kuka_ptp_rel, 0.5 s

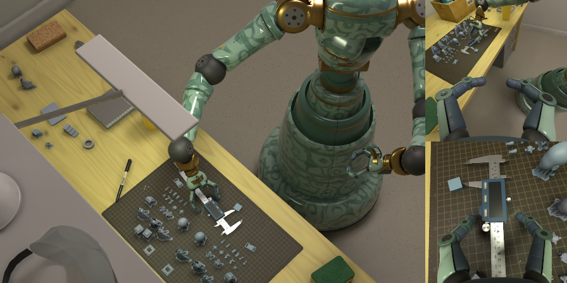R joints 35 57 -21 64 93 -61 30, 480 -393 13, 52 40 -76, 61 -79 1, 51, tips 0 -31 97, 0 30 97. L joints 64 6 -25 73 87 -100 25, 459 -43 199, -25 -81 -52, -93 36 -10, 22, tips 0 17 84, 0 -16 85. Torso joints 280. Camera 1278 -300 1629, -52 -5 -85, -3 100 -4

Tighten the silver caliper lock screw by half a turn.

R: PTP_REL {A1 -0.35, A2 2.25, A3 0.76, A4 3.29, A5 0.37, A6 -1.14, A7 2.71}
R: GRIP(50.5)
L: GRIP(22.4)
